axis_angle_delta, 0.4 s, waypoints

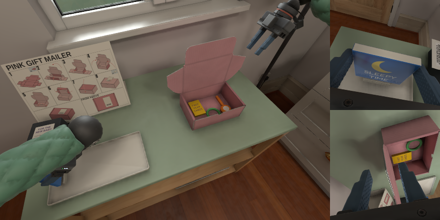R 942 -303 226, -6 49 -87, -100 -5 4, 40. L 706 520 116, -9 82 -56, 99 12 0, 89. Base. Camera 482 161 579, 59 -9 -80, -23 -97 -6

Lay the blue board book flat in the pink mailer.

right position: 0.0 -0.1 -0.1; rotation: 0.92 0.38 0.02 0.1
left position: 3.3 -9.7 3.1; rotation: -1.00 -0.07 -0.02 20.7; gripper: 8.0
base: 0.0 0.0 0.0
